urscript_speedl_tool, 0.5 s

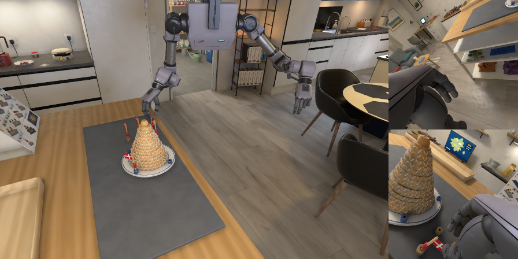R -222 586 1107, 6 99 -13, -75 -5 -66, 22, tips 15 29 124, 22 65 125, 5 65 125, -11 40 66, -27 38 59. L 549 548 1099, 0 100 0, 31 0 95, 42, tips 15 -19 124, 23 -76 125, 5 -75 125, -11 -40 66, -27 -38 59. Base. Camera 1583, 0 53 85, 100 -1 0

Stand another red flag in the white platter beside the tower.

speedl(in_tool([0.001, 0.003, 0.073, 0.00, -0.01, 0.05]), a=5) # right
rq_move(198) # right
set_thumb([0.000, 0.000, 0.000]) # right
set_index([0.000, 0.000, 0.000]) # right
set_middle([0.000, 0.000, 0.000]) # right
set_ring([0.000, 0.000, 0.000]) # right
set_little([0.000, 0.000, 0.000]) # right
speedl(in_tool([0.000, 0.000, 0.000, 0.00, 0.00, 0.00]), a=5) # left
rq_move(144) # left
set_thumb([0.000, 0.000, 0.000]) # left
set_index([0.000, 0.000, 0.000]) # left
set_middle([0.000, 0.000, 0.000]) # left
set_ring([0.000, 0.000, 0.000]) # left
set_little([0.000, 0.000, 0.000]) # left
set_base([0.000, 0.000, 0.000])
